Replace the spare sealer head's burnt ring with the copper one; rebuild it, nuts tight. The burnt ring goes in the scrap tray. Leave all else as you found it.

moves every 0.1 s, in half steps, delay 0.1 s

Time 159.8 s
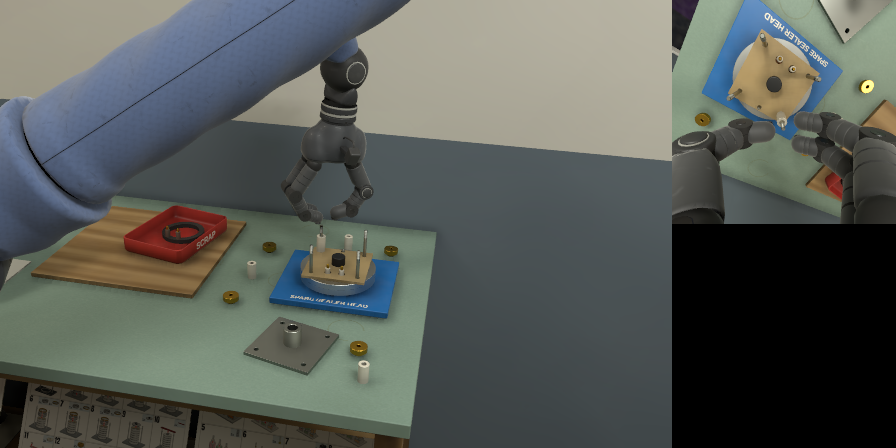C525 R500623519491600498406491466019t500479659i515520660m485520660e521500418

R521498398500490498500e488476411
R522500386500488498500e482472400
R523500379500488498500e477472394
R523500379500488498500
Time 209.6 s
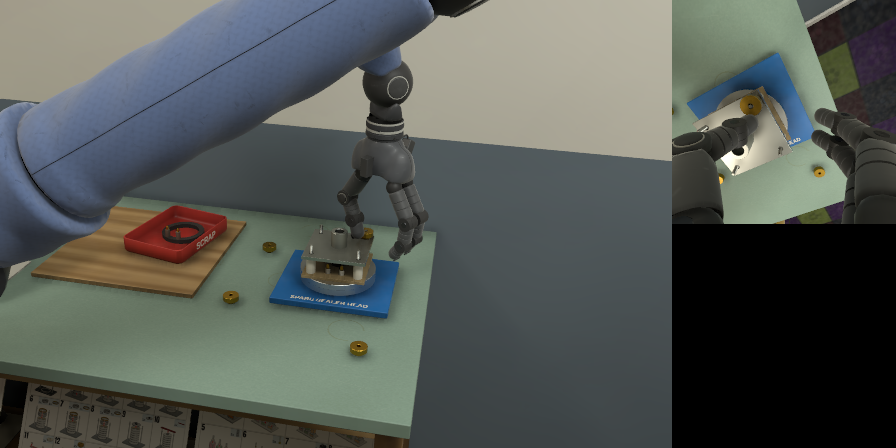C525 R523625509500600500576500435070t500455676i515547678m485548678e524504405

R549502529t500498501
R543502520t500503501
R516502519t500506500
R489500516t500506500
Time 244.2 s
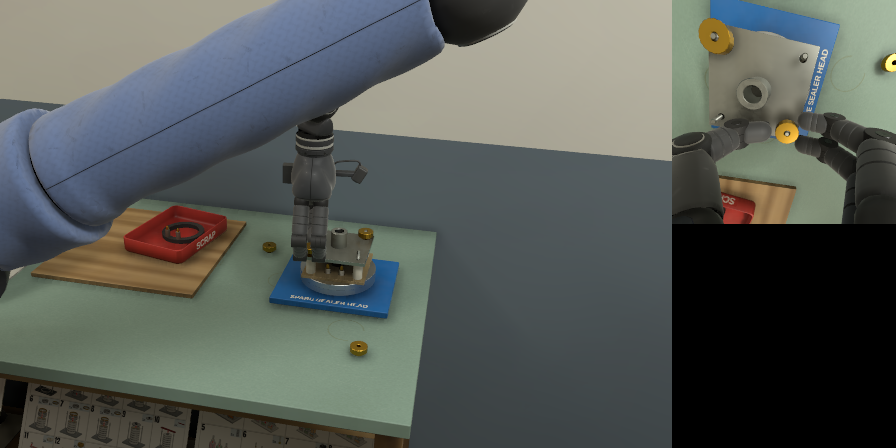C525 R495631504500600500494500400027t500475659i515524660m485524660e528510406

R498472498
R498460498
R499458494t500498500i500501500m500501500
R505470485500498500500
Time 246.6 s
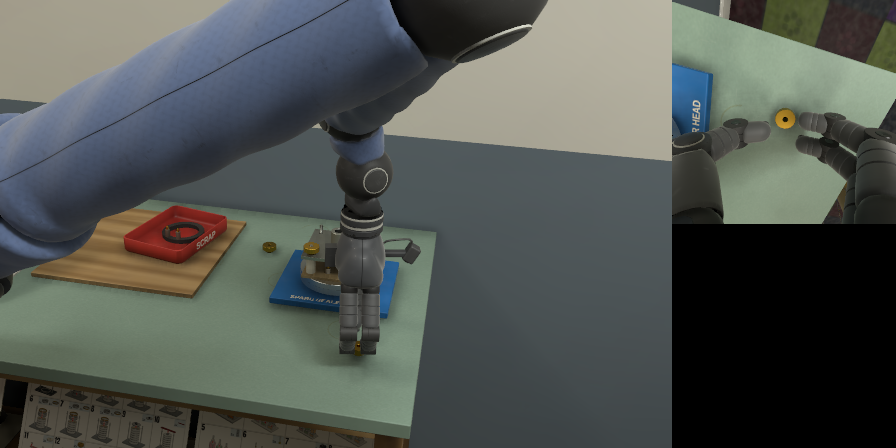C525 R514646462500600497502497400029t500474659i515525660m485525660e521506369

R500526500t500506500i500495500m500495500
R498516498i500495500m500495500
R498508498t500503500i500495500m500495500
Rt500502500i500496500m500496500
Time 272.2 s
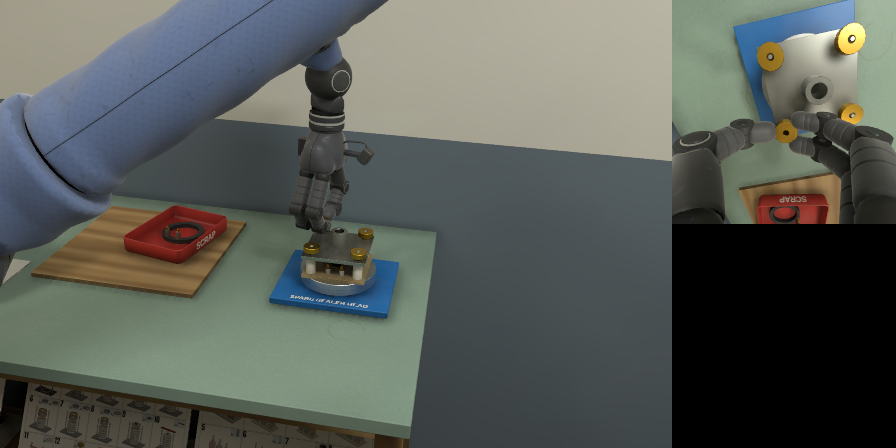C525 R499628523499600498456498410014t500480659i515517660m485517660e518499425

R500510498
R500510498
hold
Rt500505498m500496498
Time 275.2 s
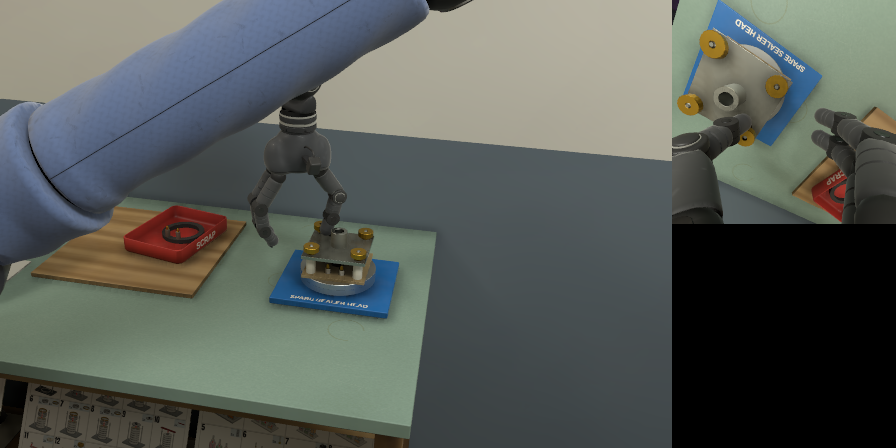C525 R488625513501600500405501468078t500448677i515548678m485548678e524504415

R471502536t500506498
R489500555
R509502555
R528502539t500495501
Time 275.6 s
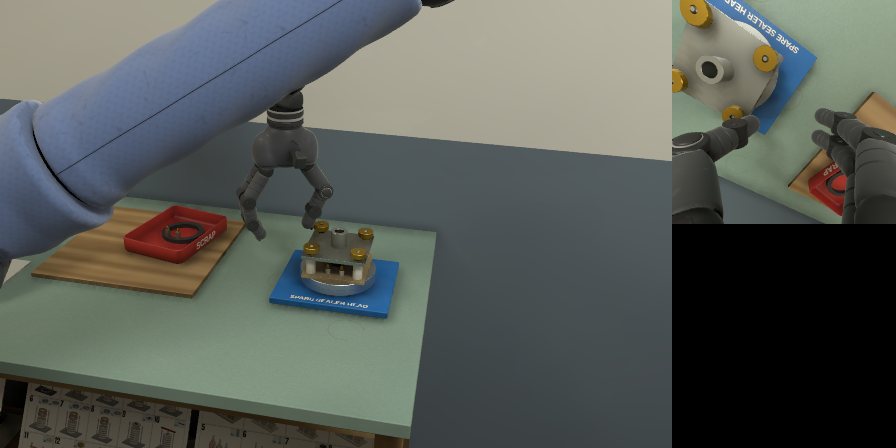C525 R483625521500600500405500468066t500460674i515548678m485548678e522505424

R538500515t500492502e502500498
R537500482t500490502e505498473
R528500458t500490502
R509504441t500495501
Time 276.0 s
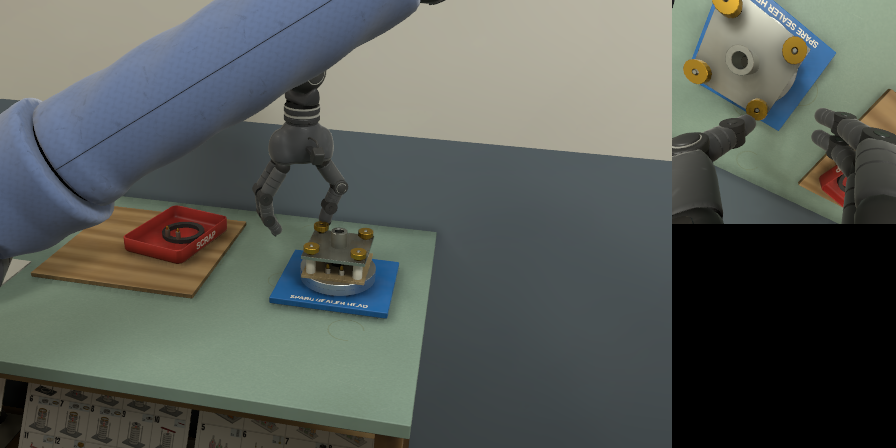C525 R490625523500600500406500466076t500449676i515548678m485548678e522504425

R487502443
R470500461t500505500
R460500483t500507500
R462502514t500508500
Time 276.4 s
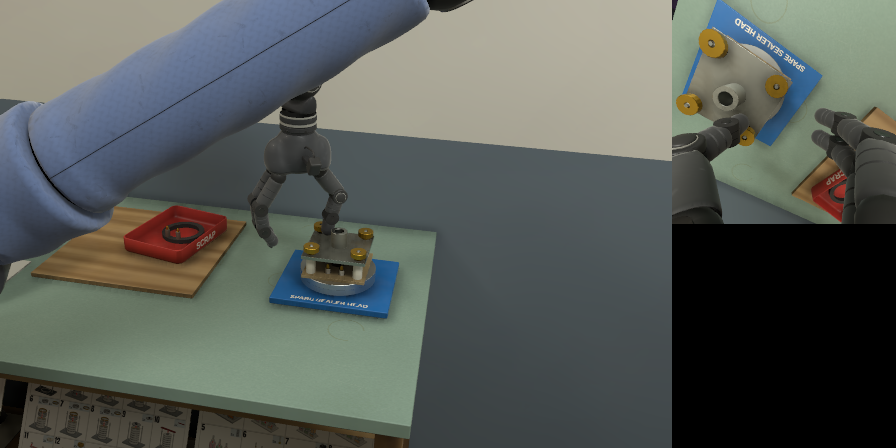C525 R488625513500600500405500467080t500445677i515548678m485548678e524504415

R473502538t500507500
R489500557t500504500
R509502555t500498500
R528502539t500493501
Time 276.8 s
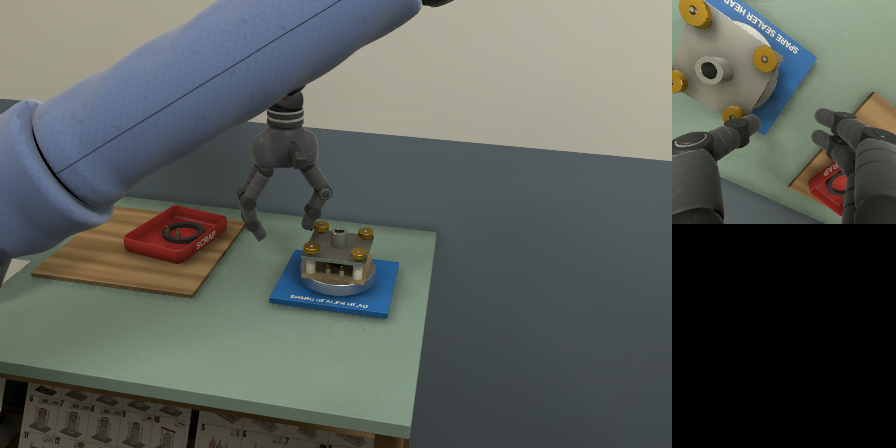C525 R483625521500600500405500468066t500460676i515548678m485548678e523505424

R538500515t500490501
R538500484t500489501
R529500460t500490501
R509502441t500495500
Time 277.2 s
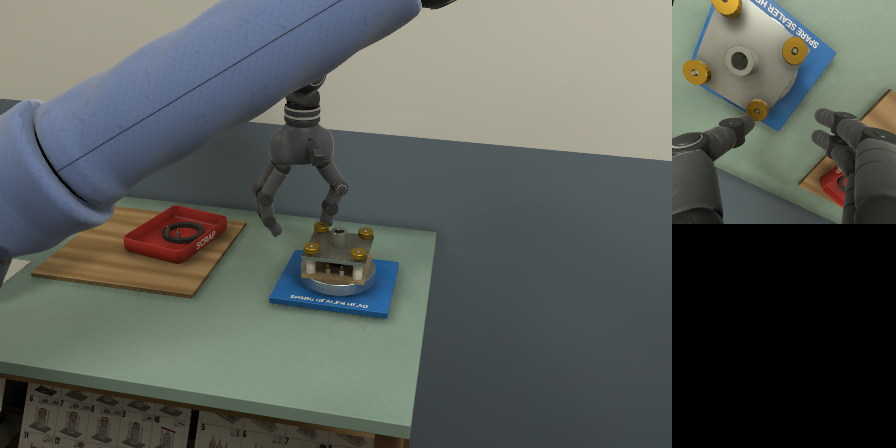C525 R490626522500600500406500467077t500448677i515548678m485548678e523505425

R487500443t500501500
R470500461t500504500
R460500485t500506500
R462500514t500507500
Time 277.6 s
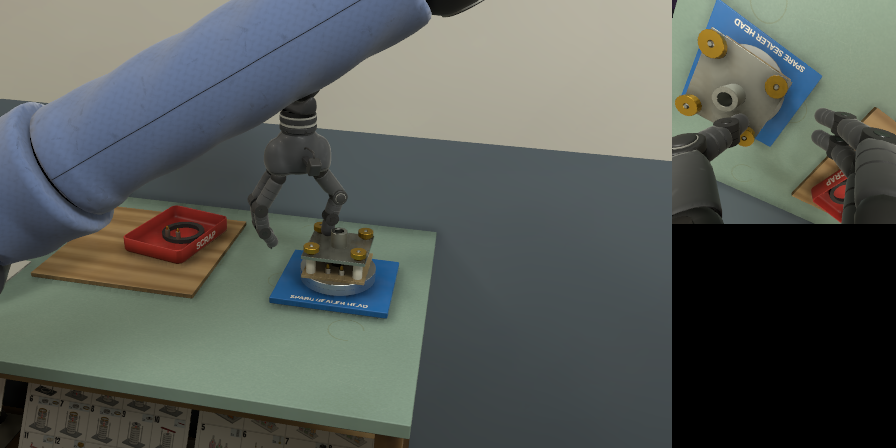C525 R487626513500600500405500467080t500445677i515548678m485548678e524506415

R473500538t500507500
R489500557t500504500e490498553
R507502558
R526500540t500493501
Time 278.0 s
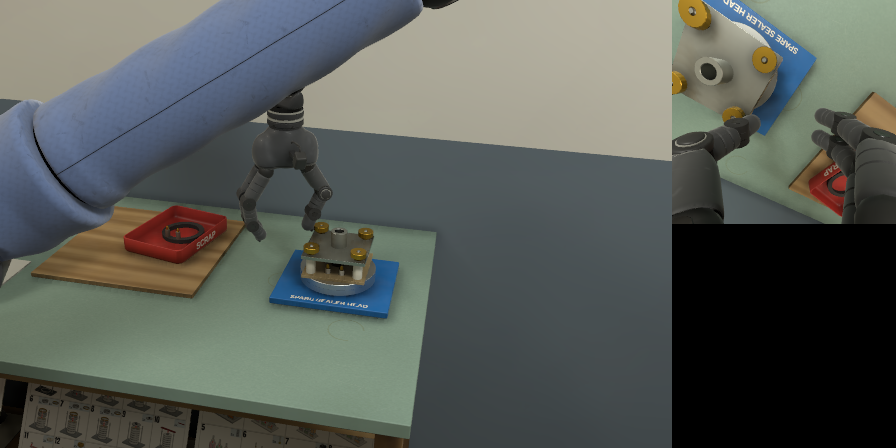C525 R483626520500600499405500468066t500460676i515548678m485548678e523505424

R540500515t500490501
R538500484t500489501
R532500467t500489500
R527502474t500495500
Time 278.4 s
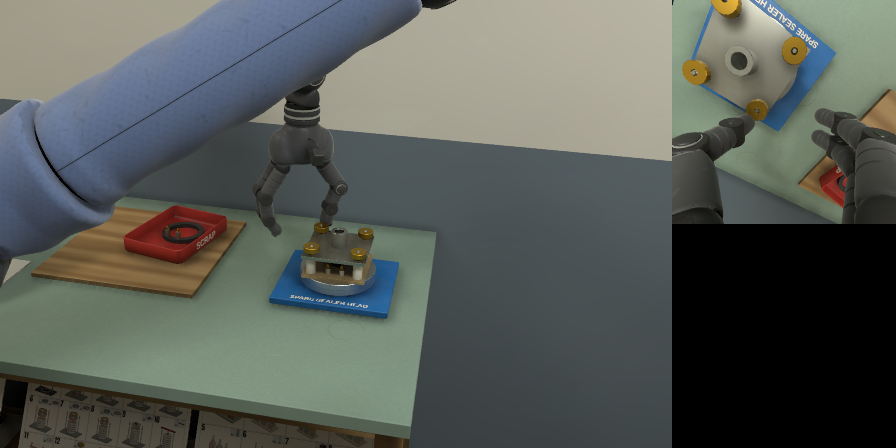C525 R490626523500600500406500467077t500448677i515548678m485548678e523505425

R521500494t500500499
R511500504t500503500
Rt500504500
hold
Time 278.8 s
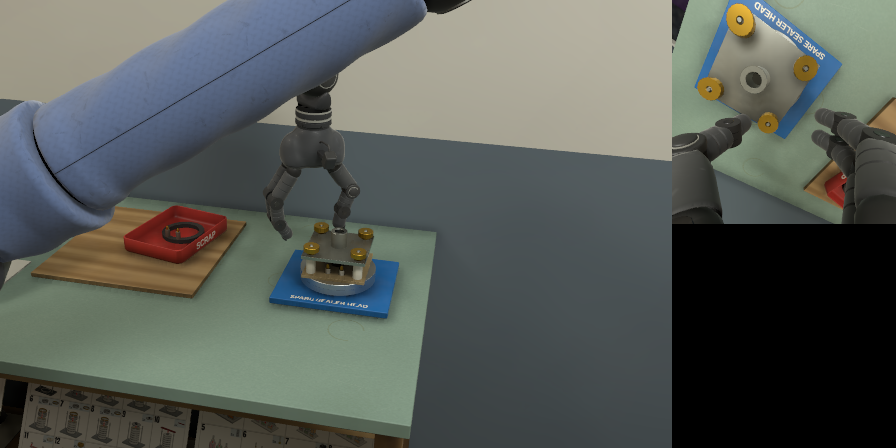C525 R494626521500600500406500467077t500448676i515548678m485548678e524506421

Rt500502500
R494500489
R479500465
R466500450
R459498459
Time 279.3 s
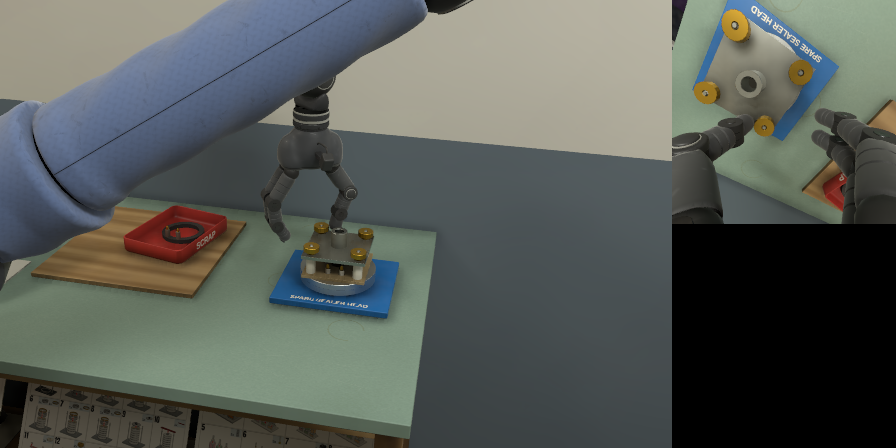C525 R492626518500600500405500467076t500449677i515548678m485548678e524506419

R456500484t500505500
R460502514t500506500
R471502538t500505500
R491500557
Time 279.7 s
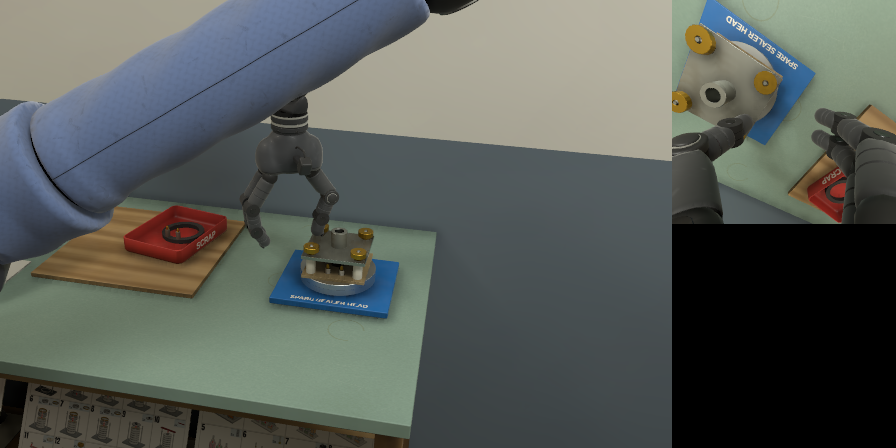C525 R484626514501600500405501468073t500452676i515548678m485548678e524505418

R511502553
R529502535t500494501
R539500513t500491501
R537500482t500490501
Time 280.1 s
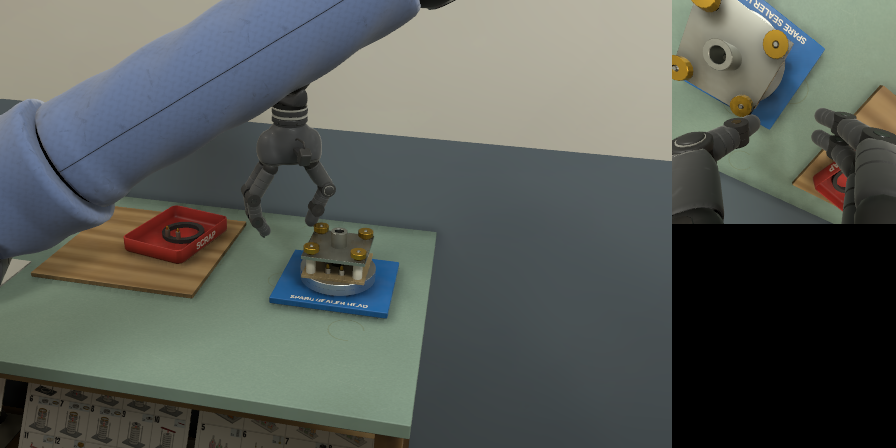C525 R485626524500600499405500467067t500458676i515548678m485548678e523506427

R524500458t500490501
R505502442e506498448
R495502444
R503500465t500506500
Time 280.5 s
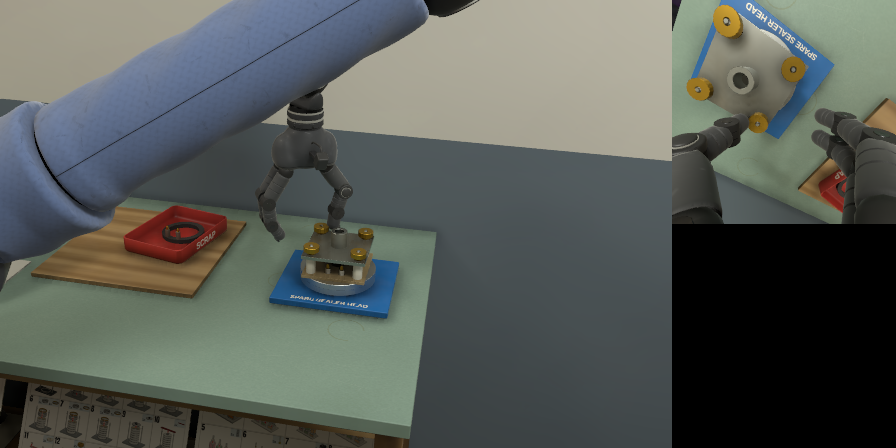C525 R491626518500600500406500467082t500443677i515548678m485548678e524506419

R516500491t500507499
R523502514
R516502527
R503500534t500501500
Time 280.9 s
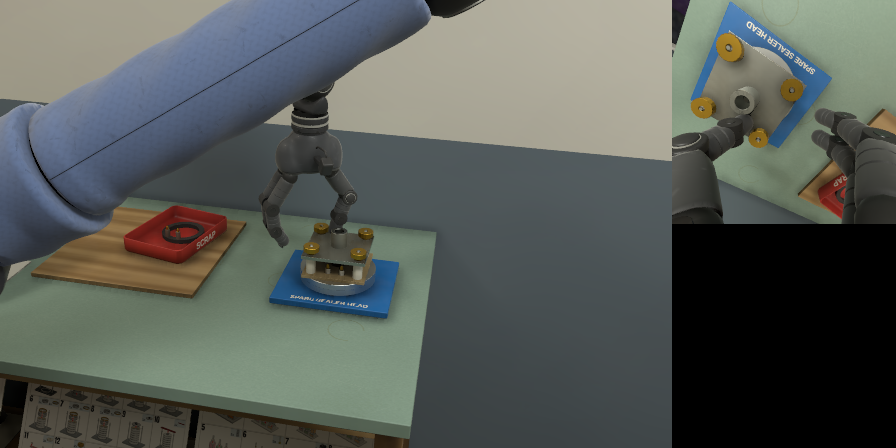C525 R494626515500600500406500467075t500450676i515548678m485548678e524506415

R496498531
R504498522
R516498511502496500500t500505494i500494493m500494493
R520498506502486500500t500510489i500488484m500488484
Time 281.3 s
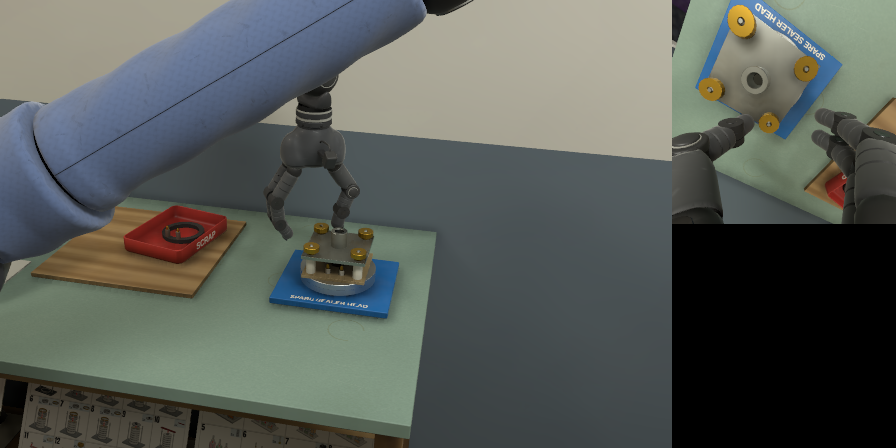C525 R495626521500600499405500467074t500451676i515548678m485548678e524506421

R517498505500472500500t500512484i500488484m500488484
R511502504500456498500t500511488i500490490m500490490
R507508503502444498500t500507493i500490496m500490496
R502516500502438500500t500504498i500491499m500490499
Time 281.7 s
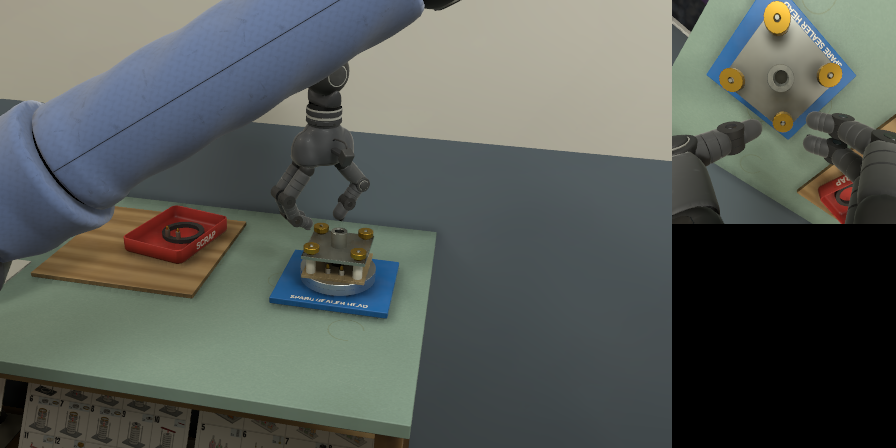C525 R499626523500600500414500449046t500465661i515533662m485533661e523505422

R500520498500436500500t500503499i500494499m500494499
R498518498500438500500t500503500i500495500m500495500
R498516500500446500500t500506501i500497500
R498510498502464500500t500504499i500498499m500498499e495492505
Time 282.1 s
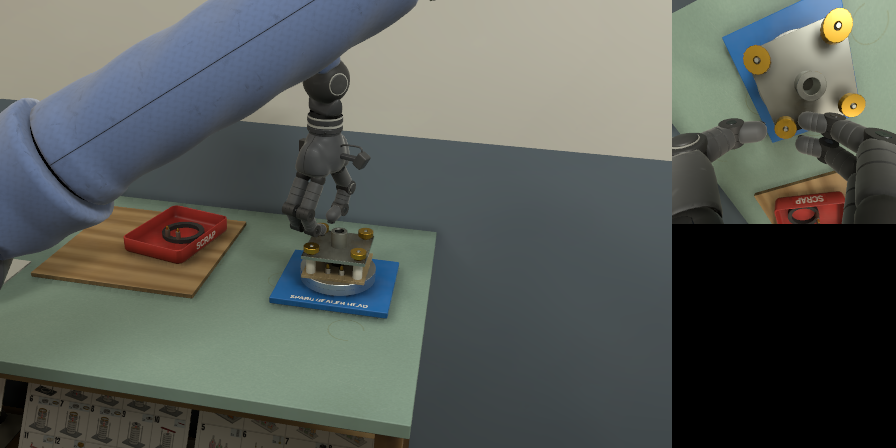C525 R499629523500600500447500415032t500470658i515524660m485524660e521503424

R498506498502480500500t500501500i500499500m500499500
R500502498502490500500t500501499i500498499m500498499
Rt500507497i500493497m500494497
R498500498500500500500t500501500i500499500m500500501
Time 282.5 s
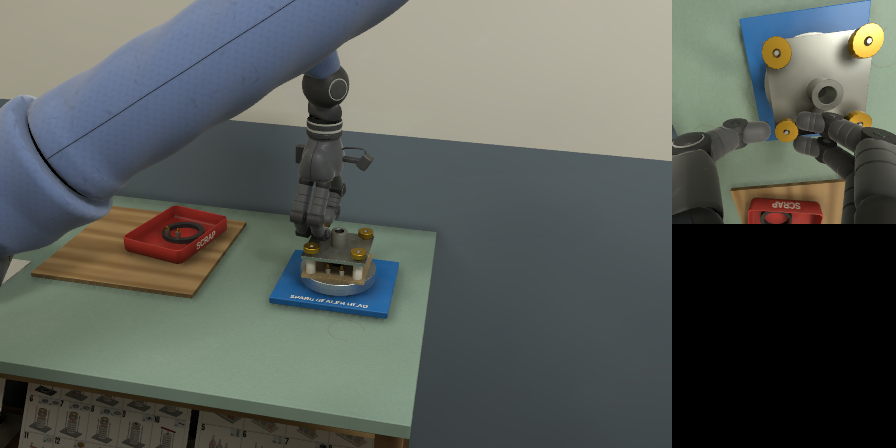C525 R499631523500600500465500407026t500473658i515522660m485522660e520501424

Rt500501501i500502501m500502501
Rt500499502i500504502
Rt500504501i500501501m500496500
Rt500505500
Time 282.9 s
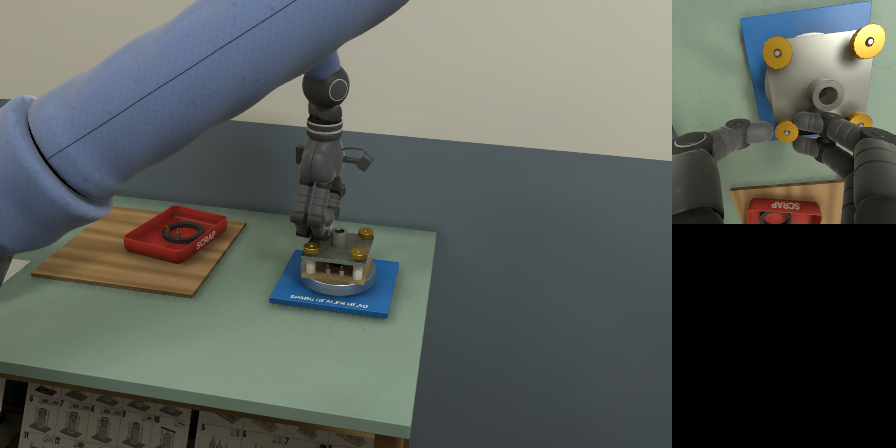C525 R499631523500600500465500406023t500476658i515521660m485522660e520502424

Rt500505500m500495500
Rt500500499m500499500
Rt500507496i500493497m500494497
Rt500514492i500487494m500488494
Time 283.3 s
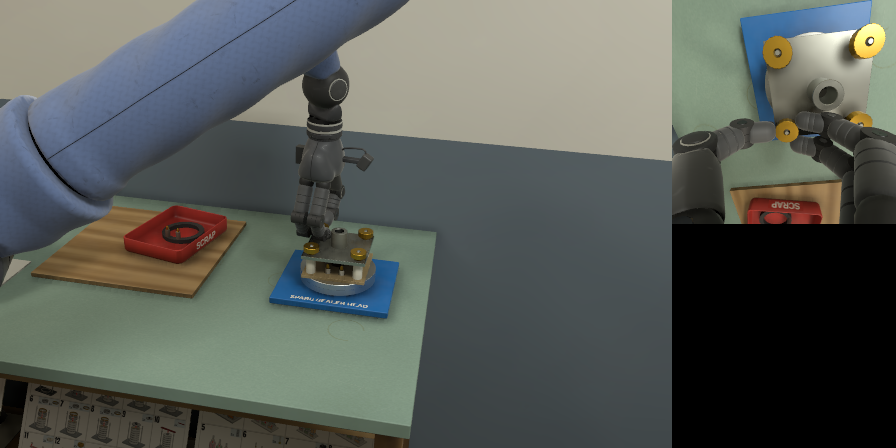C525 R499631524500600500465500406018t500480658i515521660m485518660e520502425

Rt500518489i500484492m500484491
Rt500515491i500488494m500487493
R499498496500504500500t500514492i500489495m500488494
R499498496500514500500
